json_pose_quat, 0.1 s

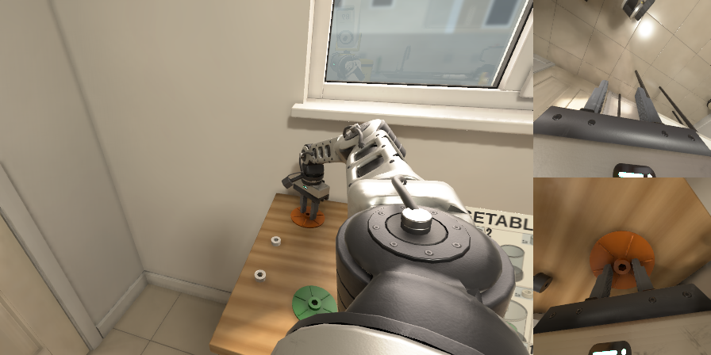R 268 -721 809, 0 0 -100, 90 -44 0, 35. L 350 251 1066, 0 0 -100, -50 87 0, 49. Base. Head -62 29. Camera 82 -80 1306, 41 -77 -49, -88 -47 0
{"right": {"position": [0.268, -0.721, 0.809], "rotation": [0.000, -0.850, -0.528, 0.000], "gripper": 0.035}, "left": {"position": [0.350, 0.251, 1.066], "rotation": [0.001, -0.260, 0.966, 0.000], "gripper": 0.049}, "base": [0.000, 0.000, 0.000], "head": [-1.083, 0.510]}

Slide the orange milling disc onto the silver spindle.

{"right": {"position": [0.268, -0.721, 0.808], "rotation": [0.001, -0.850, -0.527, 0.000], "gripper": 0.000}, "left": {"position": [0.350, 0.250, 1.067]}}
